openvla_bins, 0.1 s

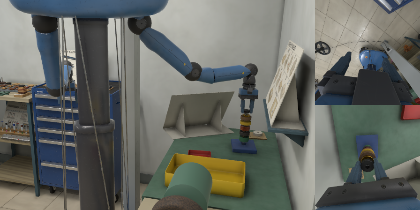R 490 31 1812, -1 96 28, -100 -2 1, 36. L -562 -21 2073, -2 96 28, 99 -2 13, 94. Base. Camera 1568, 2 -96 -28

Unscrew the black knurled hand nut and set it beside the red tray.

128 128 128 129 85 116 76 128 128 128 128 128 128 255 128 128 128
